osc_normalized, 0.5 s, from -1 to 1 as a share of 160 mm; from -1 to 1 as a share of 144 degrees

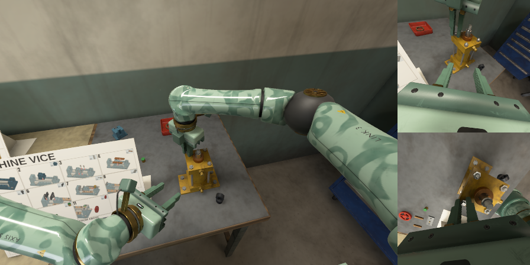R 511 -65 163, 0 -1 -100, -79 -61 1, 12. L 368 16 173, 62 -62 -48, -71 -71 0, 48. Base. Head -13 44. Camera 126 -18 621, 71 -16 -69, -22 -98 0

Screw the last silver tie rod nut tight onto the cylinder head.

[0.004, -0.003, 0.004, 0.000, 0.000, -0.433, 0.87, 0.000, 0.000, 0.000, 0.000, 0.000, 0.000, 0.13, 0.000, 0.000, 0.000, 0.000, 0.000]
